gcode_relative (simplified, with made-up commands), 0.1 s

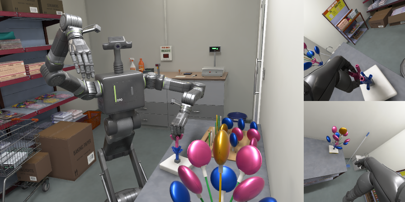R 519 -322 1408, -1 0 -100, 100 0 -1, 96, tips 15 -12 123, 21 106 124, 4 106 125, -13 107 122, -28 104 102. L 465 128 990, 1 -2 -100, -37 93 -2, 11, tips 15 -28 125, 15 -64 126, 7 -45 63, -11 -43 55, -22 -42 51. Base. Camera 1467 -534 1547, -85 44 -28, 47 88 -6

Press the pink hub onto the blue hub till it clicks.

T2 G91 G1 X0.2 Y0.3 Z4.4 A0.0 B0.0 C0.0 S17.5
T2 M100 (thumb) 0.0 4.2 -1.0
T2 M100 (index) 0.0 -5.2 -0.9
T2 M100 (middle) 0.0 0.0 2.0
T2 M100 (ring) -0.2 0.5 1.9
